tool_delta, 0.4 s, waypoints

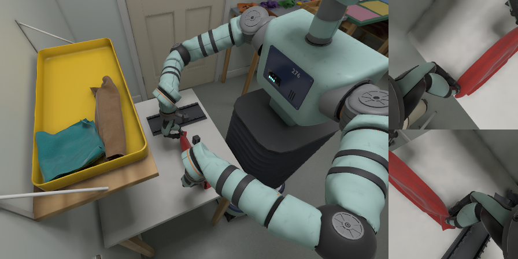R -39 627 435, 57 80 18, -72 59 -36, 0, tips 12 30 105, 17 42 105, 3 43 105. L 37 622 256, 51 80 30, 75 -59 30, 0, tips 9 -34 104, 16 -36 103, 4 -43 106. Base. Camera 709, 2 80 59, 100 -3 0

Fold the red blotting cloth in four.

R499533503499500500500t504523490i499486494m501492496 L498464502501500500500t505483493i500507497m500507496 B500500500
